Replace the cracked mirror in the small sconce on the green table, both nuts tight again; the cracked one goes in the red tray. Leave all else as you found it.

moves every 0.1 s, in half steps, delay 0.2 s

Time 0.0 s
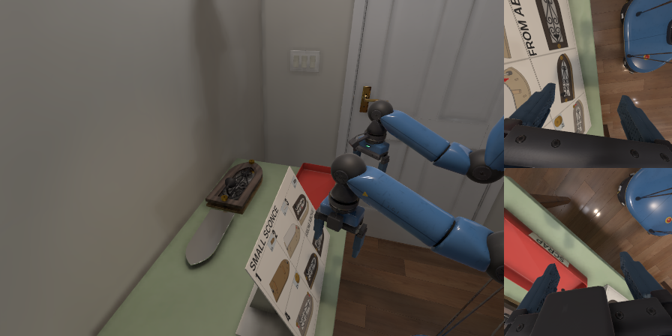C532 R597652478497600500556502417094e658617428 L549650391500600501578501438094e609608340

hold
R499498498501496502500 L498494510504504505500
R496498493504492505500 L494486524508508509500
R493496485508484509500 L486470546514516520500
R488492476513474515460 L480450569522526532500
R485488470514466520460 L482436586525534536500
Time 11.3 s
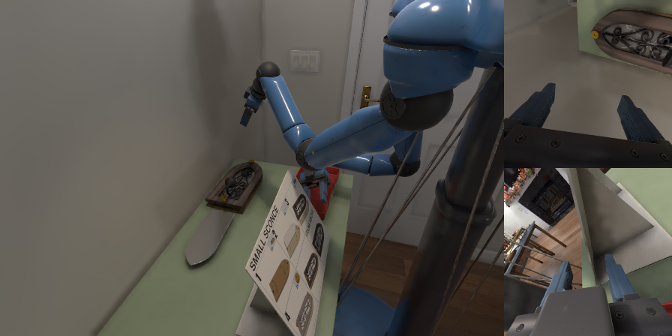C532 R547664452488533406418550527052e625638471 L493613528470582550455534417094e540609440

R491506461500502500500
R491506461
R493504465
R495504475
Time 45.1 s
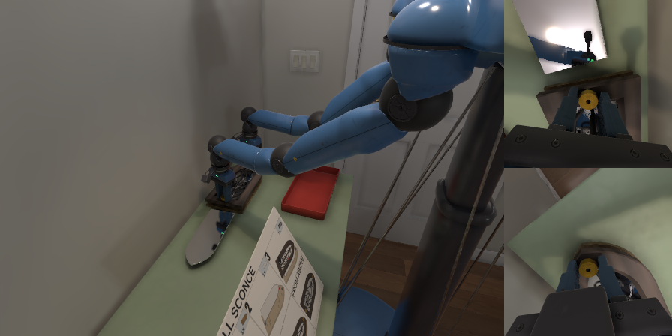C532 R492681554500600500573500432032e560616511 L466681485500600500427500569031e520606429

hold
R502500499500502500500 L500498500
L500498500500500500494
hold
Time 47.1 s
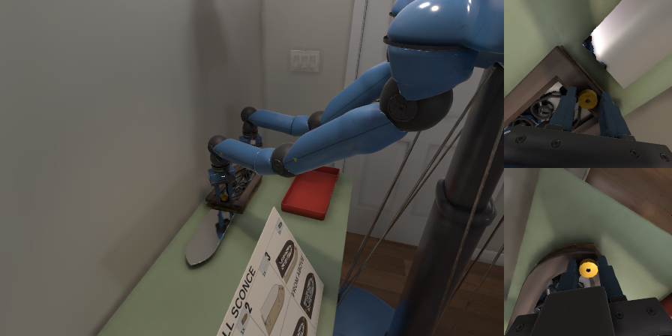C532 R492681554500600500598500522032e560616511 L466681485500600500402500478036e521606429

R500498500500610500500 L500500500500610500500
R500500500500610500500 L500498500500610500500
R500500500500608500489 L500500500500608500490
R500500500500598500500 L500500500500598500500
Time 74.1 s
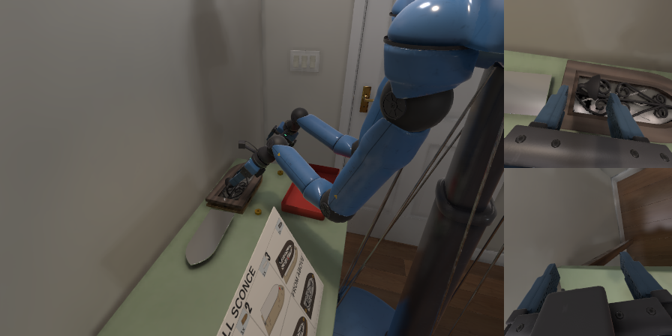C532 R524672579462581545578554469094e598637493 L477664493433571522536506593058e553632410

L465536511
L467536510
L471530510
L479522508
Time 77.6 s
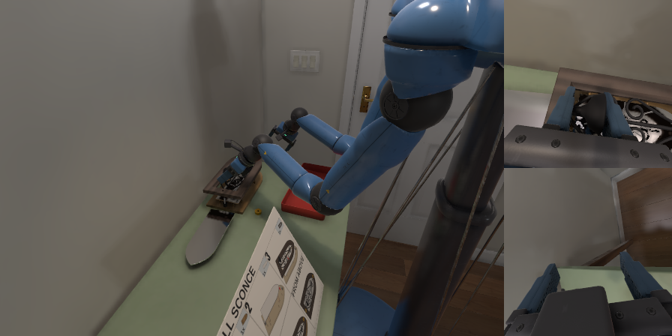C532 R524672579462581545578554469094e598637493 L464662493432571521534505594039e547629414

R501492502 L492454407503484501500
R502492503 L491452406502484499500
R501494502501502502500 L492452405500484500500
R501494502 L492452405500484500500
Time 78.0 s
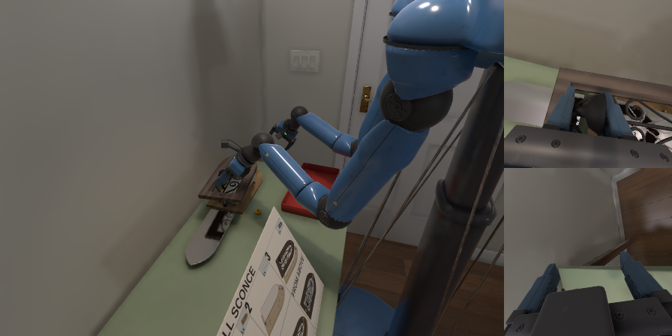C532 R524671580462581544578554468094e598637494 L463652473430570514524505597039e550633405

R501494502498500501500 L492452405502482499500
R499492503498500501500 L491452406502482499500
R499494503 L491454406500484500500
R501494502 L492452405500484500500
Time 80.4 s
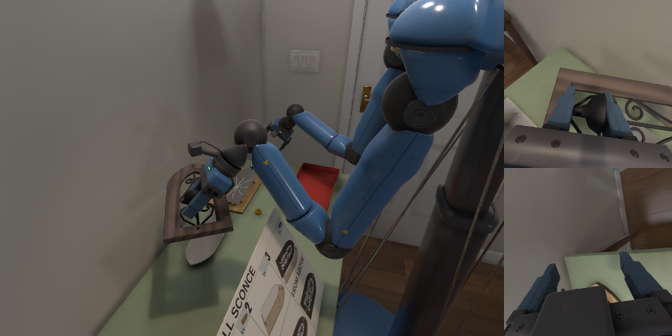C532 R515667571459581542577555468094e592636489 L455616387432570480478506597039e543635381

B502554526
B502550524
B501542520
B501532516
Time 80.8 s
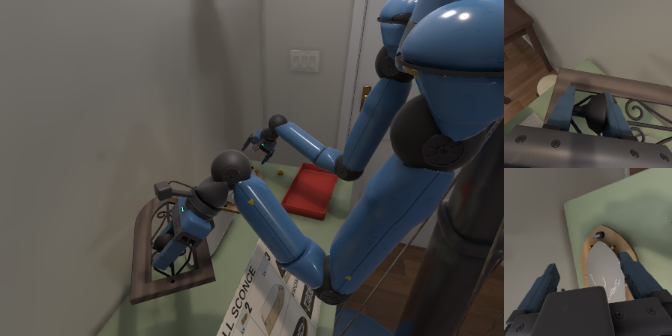C532 R493666540456581539580555475094e577636466 L447616350434571476470505595039e537635354

B501521510
hold
hold
hold
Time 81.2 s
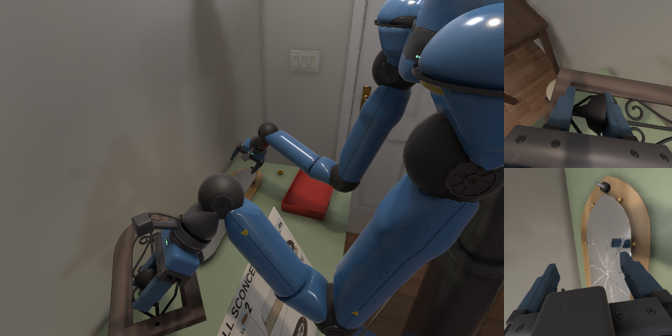C532 R483666523455581538580555478094e569636451 L445616332435571473467505594039e534635337

hold
hold
hold
hold
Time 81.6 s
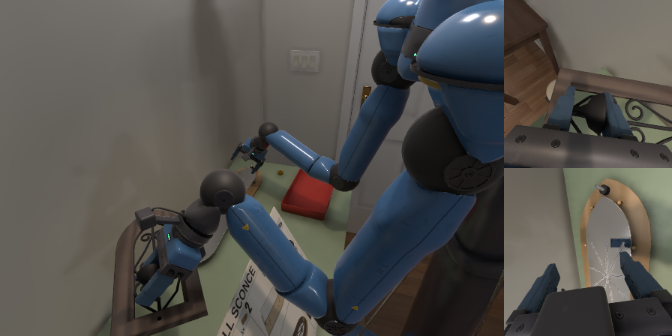C532 R484667525454581537580555478094e569636451 L446616335435570473467505594039e534635337

hold
hold
hold
R499506509496500495500
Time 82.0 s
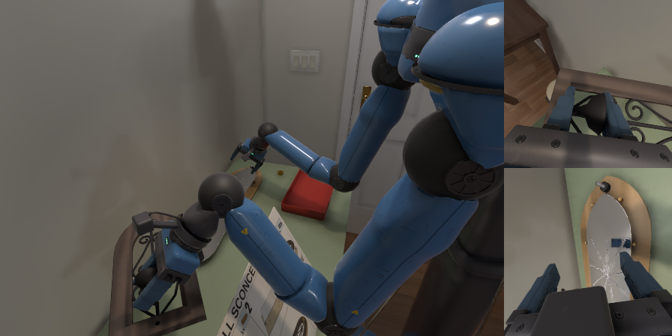C532 R483666524454581537580555478094e568636450 L445616333435571473467505594039e534635337

R498512516491500489500
R499520529485502478500
R499526541477502470500
R505526550471502466500
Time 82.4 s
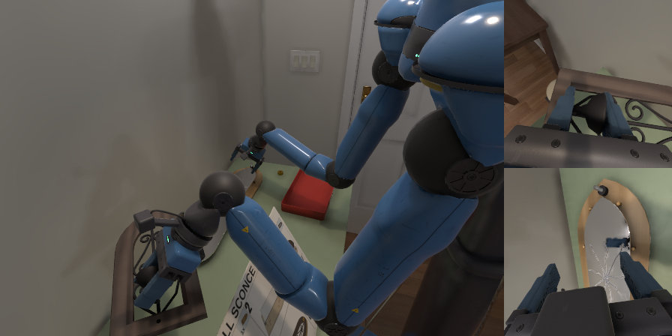C532 R483668527460585533584549475094e566635453 L446616333435571473467505594039e534635337

R512522551468502463500
R518510545469502465500
R520500535473502470500
R520496524480502478500
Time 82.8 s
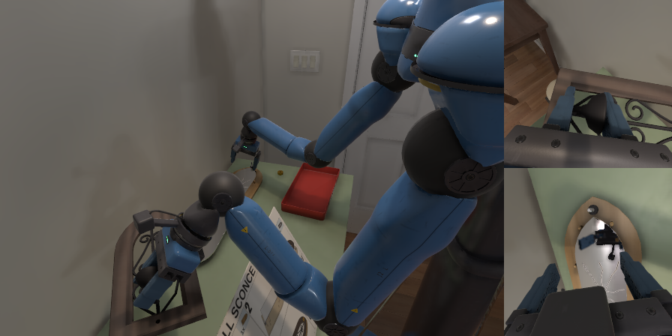C532 R484674538484598514592519467094e551625470 L445616334435571473467505594039e534635337

R514494514488502486500
R509496505493502492500
hold
hold
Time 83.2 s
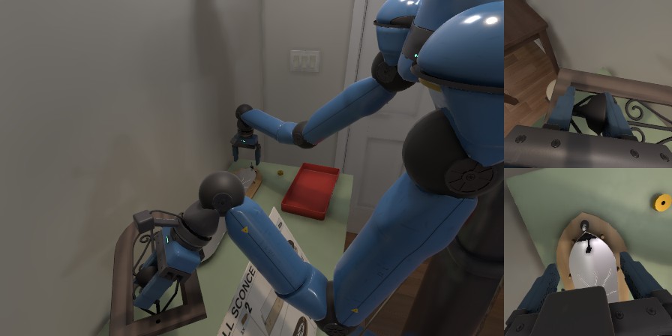C532 R488673542499600501593501464094e542613483 L445616333435571473467505594039e534635337

R500500500
hold
R500506500
R502514499
R501524497503500501500
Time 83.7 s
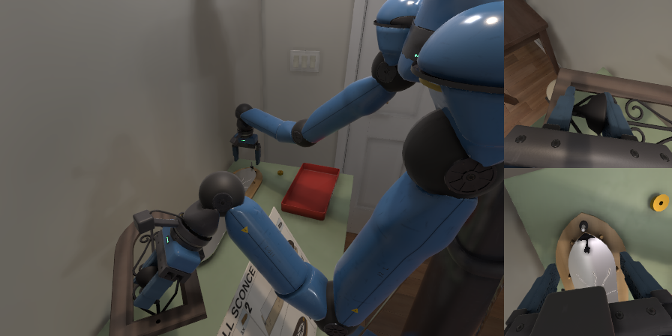C532 R488673542500600499593500464094e542612483 L445616333435571473467505594039e534635337

R501532497
R501536497
R499536498
R499534498
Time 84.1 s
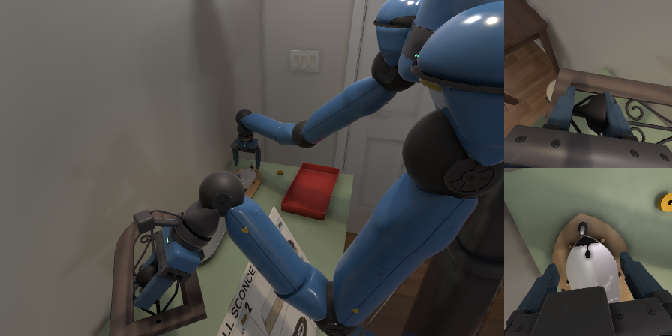C532 R488680542500600500593500464094e542613483 L445616333435571473467505594039e534635337

R500530500
R501524502
R503518501
R502510499
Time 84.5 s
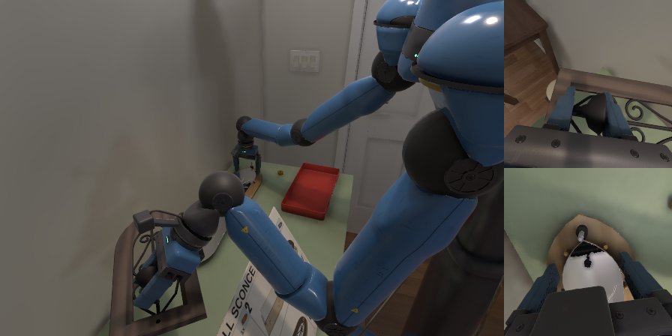C532 R488687542500600501593500464094e541612484 L445616333435571473467505594039e534635337

R500506500500500500460
R500502500500500500460
R500500500500500500460
R502500499500500500460
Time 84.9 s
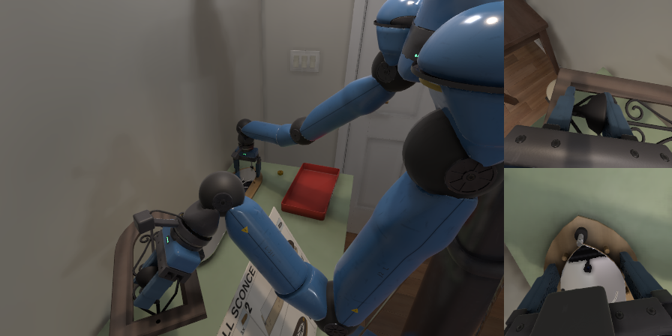C532 R488689542500600501593500464094e540611484 L446616333435571473467505594039e534635337

R502500499500500500490
R502494499502500499490
R502488499506500498490
R500478500511500496500
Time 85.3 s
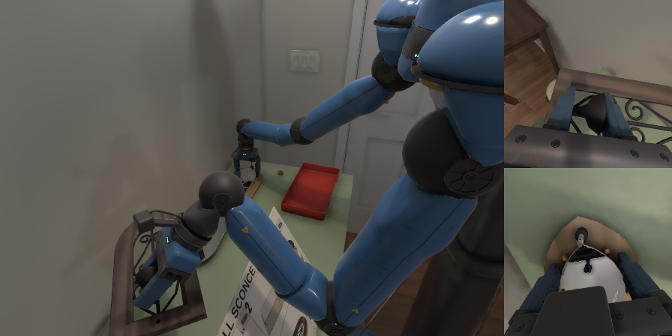C532 R488689542500600501593500464090e540610484 L445616333435571473467505594039e534635337

R499470498515498494500
R499462496520500492500
R498454494526500490500
R496440489532500487500
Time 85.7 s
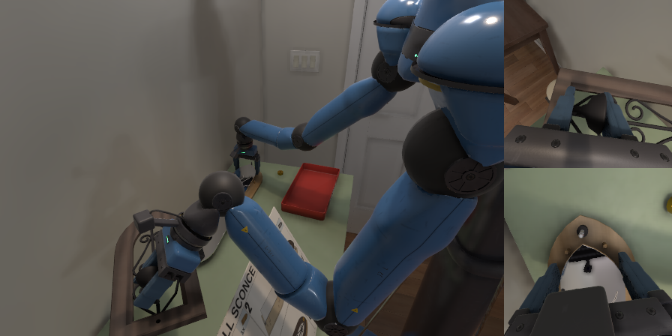C532 R488684542503599510593500464090e541614480 L445616334435571473467505594039e534635337

R494430481537500485500
R491424473541500484500
R488422466543500483500
R486424460543500483500
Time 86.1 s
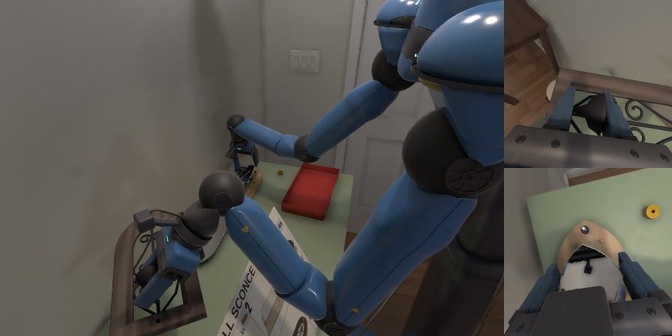C532 R487671539513593535593500464090e542620471 L445616334435571473467505594039e534635337

R482428455541500484500
R480432450541500484500
R478436444541500484500
R476442441541500484500
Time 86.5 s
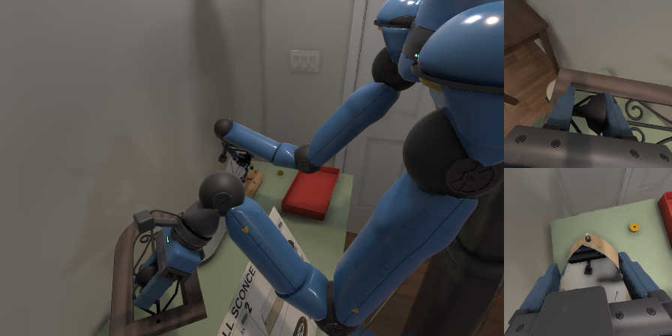C532 R484656532523577560593500464090e540624459 L446616333435571473467505594039e534635337

R475448437539500484500
R472454431539500484500
R472458431539500484500
R476458441532500487500
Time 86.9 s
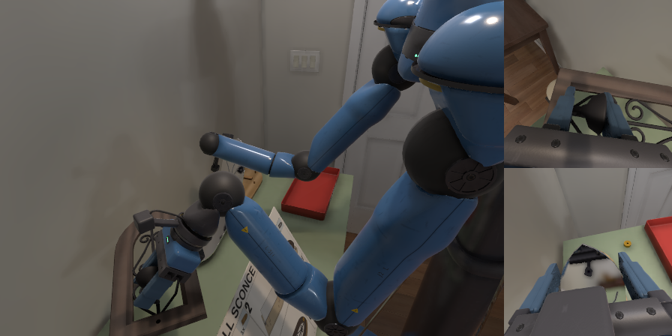C532 R479642517532547582593500464090e537624450 L446616333435571473467505594039e534635337

R482452455522498491500
R490444476513500495500
R498442490506500498500
R501454497
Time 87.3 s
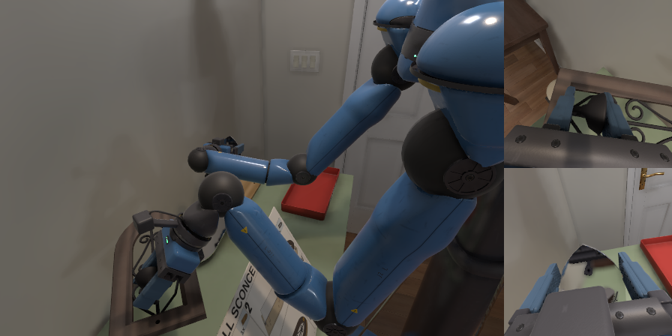C532 R474632506534525590593500464089e533623443 L445616333435571473467505594039e534635337

R502470499
R500484500
hold
hold
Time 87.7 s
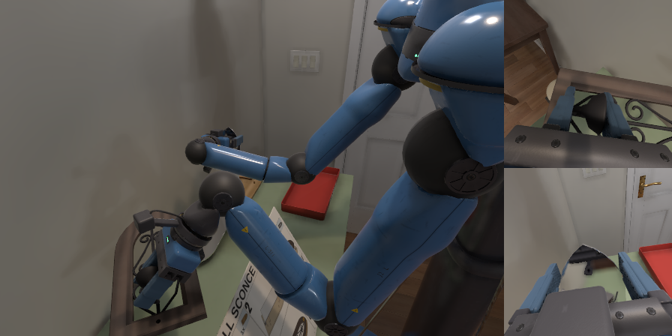C532 R474624505535524591593500464089e532622442 L446616333435571473467505594039e534635337

hold
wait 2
R504498499
R503500497
hold
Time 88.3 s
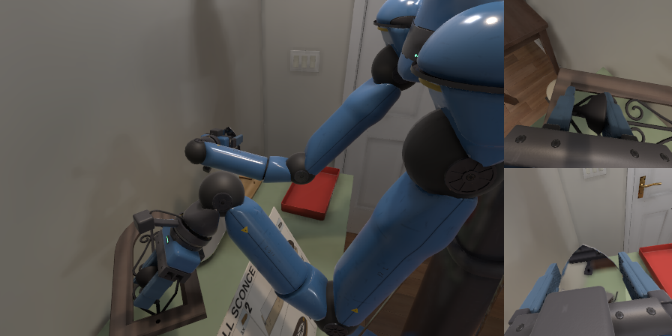C532 R474623505535524591593500464089e532622442 L445616333435571473467505594039e534635337

hold
hold
R516492502500502500500
R532488504500504500500
R555482508501508502500
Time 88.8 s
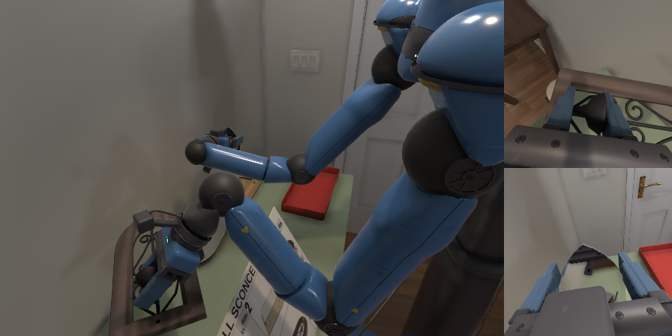C532 R474623505535524591593500464089e532622442 L445616333435571473467505594039e534635337

R577476508501510502500
R589474507500510500500
R594472503502508499500
R597474494502504499500
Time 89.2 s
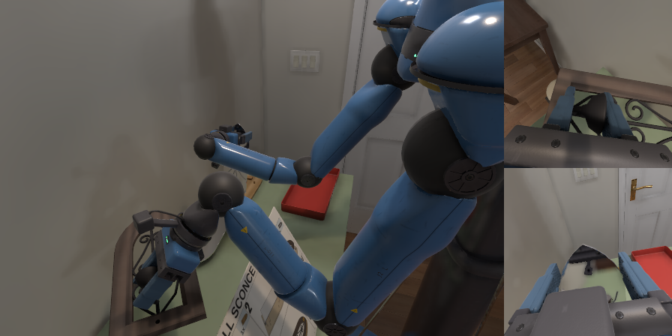C532 R485620507539524589592501460089e539626443 L445616333435571473467505594039e534635337

R596478487500500500500
R593486480500496500500
R591494474502492499500
R589502471502492499500
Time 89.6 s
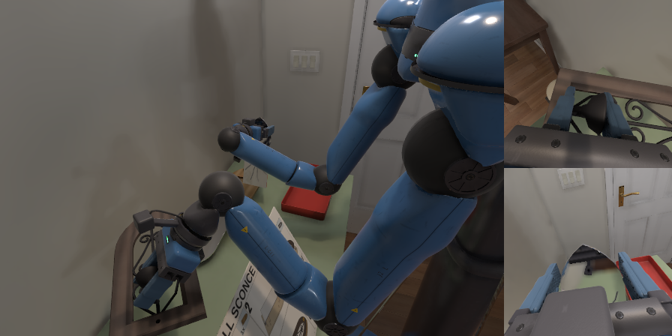C532 R506615506541524588591500458089e554633441 L445616333435571473467505594039e534635337

R591512470502494499500
R591522474
R588528478
R583532482500504500500
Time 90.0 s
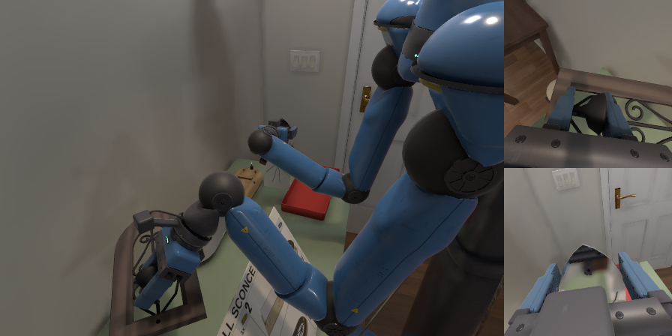C532 R526616500535524590593500463089e575639437 L445616333435571473466505594039e534635337

R576532487500506500500
R559524491500506500500
R538516493498504501500
R518508497
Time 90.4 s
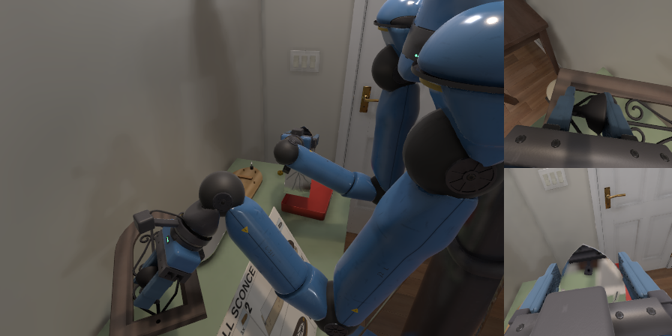C532 R544622496537523590592500462089e596639434 L446616333435571473467505594039e534635337

R504502499500502500500
R500498500
R500498500
hold
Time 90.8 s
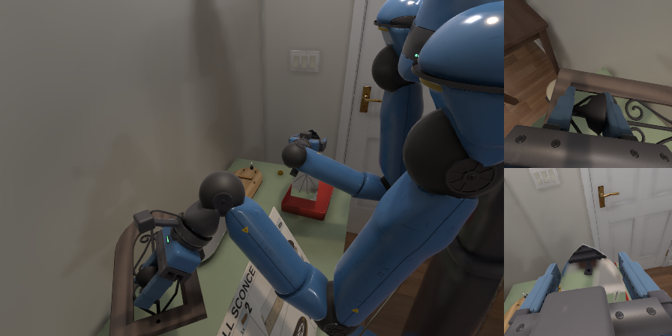C532 R549625496539524589592500460089e601638434 L446616333435571473467505594039e534635337

R502506499
R502516499
R502526499499498498500
R503534501
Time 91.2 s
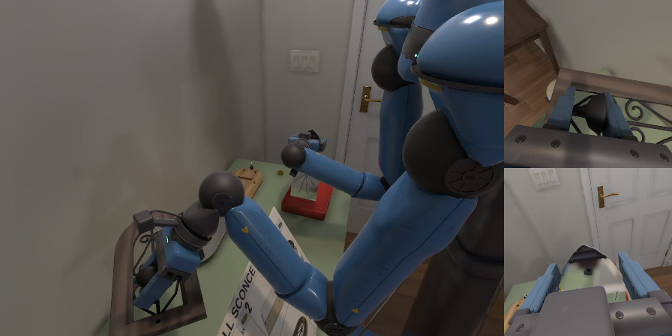C532 R549625496539524589592500460089e601638434 L445616333435571473467505594039e534635337

R503538501
R503538503496500501500
R508534514491500504500
R514532529483500507500
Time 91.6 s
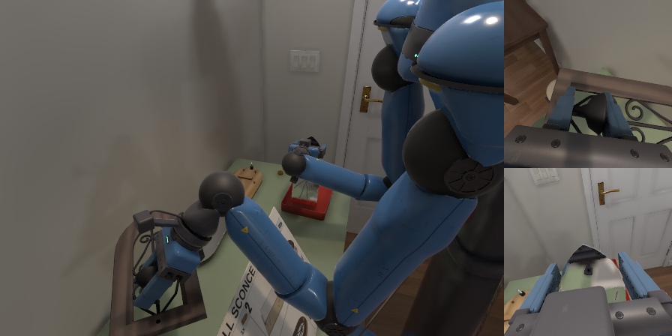C532 R549633496539523589592500460089e604637433 L445616333435571473467505594039e534635337

R522532543473500513500
R526534554465500516500
R528540558461498516500
R526544559461498516500
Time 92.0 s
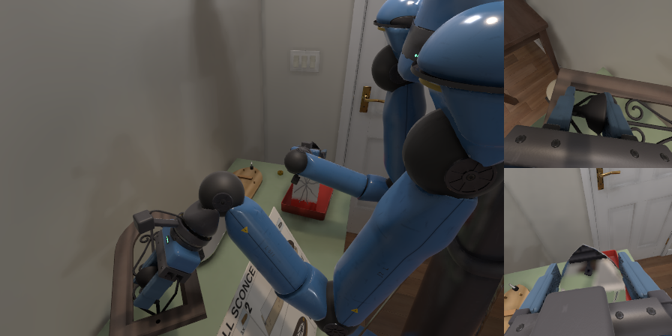C532 R552640502537537585592500460089e605637430 L445616333435571473467505594039e534635337

R525548557459500516500
R523552553460500518500
R521556548460500518500
R520560544462500518500
